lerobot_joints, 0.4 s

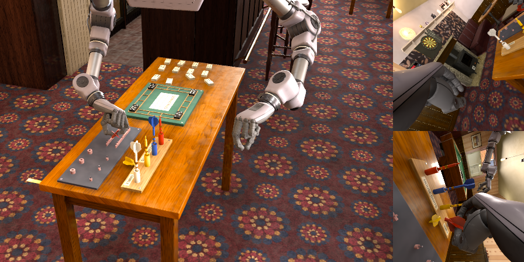R joints -43 12 94 -83 47 17, 199 -149 100, 63 19 -76, -3 97 22, 1, tips 15 33 108, 21 53 109, 5 45 63, -12 42 56, -28 40 51. L joints -34 46 104 -76 25 84, 350 301 213, 42 -6 -90, -55 78 -31, 12, tips 15 -33 124, 22 -61 125, 5 -60 125, -11 -40 66, -27 -38 59. Torso joints 657. Base. Camera 1472 305 940, -85 -11 -52, -15 99 2
{"right_j1.pos": -43.0, "right_j2.pos": 11.8, "right_j3.pos": 93.9, "right_j4.pos": -83.0, "right_j5.pos": 47.1, "right_j6.pos": 16.8, "right_grip.pos": 1, "right_thumb_x.pos": 15.2, "right_thumb_y.pos": 32.7, "right_thumb_z.pos": 108.3, "right_index_x.pos": 21.4, "right_index_y.pos": 53.2, "right_index_z.pos": 109.2, "right_middle_x.pos": 5.0, "right_middle_y.pos": 44.8, "right_middle_z.pos": 62.9, "right_ring_x.pos": -11.7, "right_ring_y.pos": 42.2, "right_ring_z.pos": 55.9, "right_little_x.pos": -27.6, "right_little_y.pos": 39.6, "right_little_z.pos": 50.9, "left_j1.pos": -33.7, "left_j2.pos": 45.6, "left_j3.pos": 104.2, "left_j4.pos": -76.5, "left_j5.pos": 25.3, "left_j6.pos": 83.5, "left_grip.pos": 13, "left_thumb_x.pos": 14.9, "left_thumb_y.pos": -33.4, "left_thumb_z.pos": 124.1, "left_index_x.pos": 21.7, "left_index_y.pos": -60.8, "left_index_z.pos": 125.5, "left_middle_x.pos": 5.0, "left_middle_y.pos": -60.5, "left_middle_z.pos": 125.2, "left_ring_x.pos": -11.3, "left_ring_y.pos": -40.1, "left_ring_z.pos": 65.8, "left_little_x.pos": -27.1, "left_little_y.pos": -37.6, "left_little_z.pos": 59.2, "t1.pos": 656.7, "forward.pos": 0.0, "left.pos": 0.0, "turn_left.pos": 0.0}

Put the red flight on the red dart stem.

{"right_j1.pos": -48.7, "right_j2.pos": 3.8, "right_j3.pos": 90.5, "right_j4.pos": -72.6, "right_j5.pos": 64.4, "right_j6.pos": -20.0, "right_grip.pos": 0, "right_thumb_x.pos": 16.6, "right_thumb_y.pos": 39.6, "right_thumb_z.pos": 106.1, "right_index_x.pos": 20.6, "right_index_y.pos": 47.1, "right_index_z.pos": 105.7, "right_middle_x.pos": 5.0, "right_middle_y.pos": 44.6, "right_middle_z.pos": 63.4, "right_ring_x.pos": -11.5, "right_ring_y.pos": 41.5, "right_ring_z.pos": 56.6, "right_little_x.pos": -27.4, "right_little_y.pos": 39.7, "right_little_z.pos": 50.9, "left_j1.pos": -33.7, "left_j2.pos": 45.6, "left_j3.pos": 104.2, "left_j4.pos": -76.5, "left_j5.pos": 25.3, "left_j6.pos": 83.5, "left_grip.pos": 13, "left_thumb_x.pos": 15.0, "left_thumb_y.pos": -33.2, "left_thumb_z.pos": 124.1, "left_index_x.pos": 21.3, "left_index_y.pos": -60.0, "left_index_z.pos": 125.5, "left_middle_x.pos": 5.0, "left_middle_y.pos": -60.5, "left_middle_z.pos": 125.2, "left_ring_x.pos": -11.5, "left_ring_y.pos": -40.1, "left_ring_z.pos": 65.9, "left_little_x.pos": -27.4, "left_little_y.pos": -38.0, "left_little_z.pos": 59.5, "t1.pos": 656.7, "forward.pos": -0.2, "left.pos": 0.2, "turn_left.pos": 0.0}
